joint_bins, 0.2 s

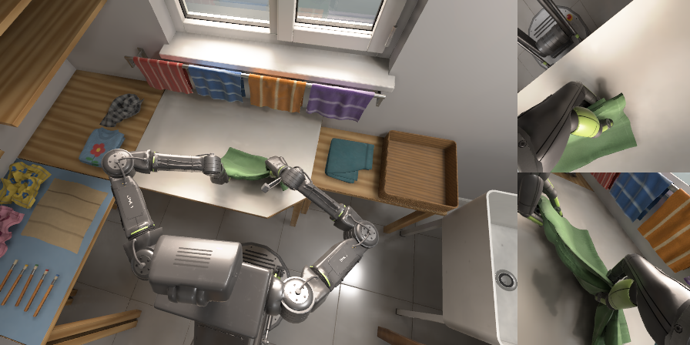R joints 66 38 -68 111 58 -61 31, 489 -37 867, 3 15 -99, 76 64 13, 0, tips 14 36 126, 19 51 126, 5 52 126, -12 46 120, -28 53 109. L joints 111 39 -120 116 84 -70 -100, 470 184 860, 76 9 -65, 65 -1 76, 0, tips 16 -37 125, 21 -54 126, 5 -49 127, -12 -47 122, -28 -49 109. Torso joints 331. Base. Camera 80 -161 1887, 36 16 -92, 24 -97 -7

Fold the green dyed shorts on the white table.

120 125 124 145 96 118 157 0 128 128 128 128 128 128 128 128 128 128 128 128 128 128 128 126 137 122 148 108 131 145 0 128 128 128 128 128 128 128 128 128 128 128 128 128 128 128 128 128 128 128
